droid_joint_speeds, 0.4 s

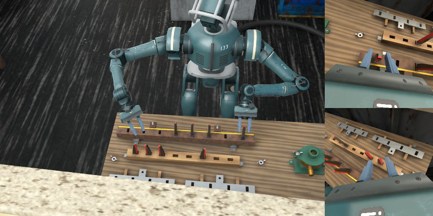R joints 72 72 -67 94 -78 54 -24, 561 -338 209, 55 46 -70, 64 -77 0, 36. L joints 48 54 -61 136 -154 88 71, 450 192 131, 70 1 -71, 2 -100 0, 36. Torso joints 375. Base. Camera 1478 8 1589, -61 -14 -78, -14 99 -7

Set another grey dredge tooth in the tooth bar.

[0.00, 0.00, 0.00, 0.00, 0.00, 0.00, 0.00, 0.67, 0.17, -0.06, 0.10, -0.08, 0.21, 0.07, -0.12, 0.67, 0.000, 0.000, 0.000, 0.000]
